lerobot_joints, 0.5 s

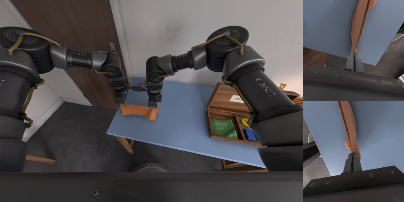R joints 100 -1 -116 92 -64 9 100, 494 -12 117, 0 1 -100, 99 -13 0, 3. L joints 101 20 -118 100 -64 6 71, 521 172 118, 0 0 -100, -99 13 0, 3. Torso joints 738. Base. Head 0 52. Camera 126 0 647, 62 0 -78, 0 -100 0
{"right_j1.pos": 100.2, "right_j2.pos": -1.0, "right_j3.pos": -115.5, "right_j4.pos": 91.9, "right_j5.pos": -63.6, "right_j6.pos": 9.5, "right_j7.pos": 100.1, "right_grip.pos": 3, "left_j1.pos": 101.3, "left_j2.pos": 20.4, "left_j3.pos": -118.3, "left_j4.pos": 100.2, "left_j5.pos": -64.4, "left_j6.pos": 6.2, "left_j7.pos": 71.4, "left_grip.pos": 3, "t1.pos": 737.9, "forward.pos": 0.0, "left.pos": 0.0, "turn_left.pos": 0.0, "pan.pos": -0.1, "tilt.pos": 51.6}

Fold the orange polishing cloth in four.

{"right_j1.pos": 103.3, "right_j2.pos": 2.4, "right_j3.pos": -116.6, "right_j4.pos": 91.0, "right_j5.pos": -63.7, "right_j6.pos": 13.0, "right_j7.pos": 89.9, "right_grip.pos": 2, "left_j1.pos": 102.6, "left_j2.pos": 17.2, "left_j3.pos": -115.4, "left_j4.pos": 99.0, "left_j5.pos": -67.0, "left_j6.pos": 8.5, "left_j7.pos": 79.4, "left_grip.pos": 1, "t1.pos": 737.9, "forward.pos": 0.0, "left.pos": 0.0, "turn_left.pos": 0.0, "pan.pos": 0.0, "tilt.pos": 51.6}
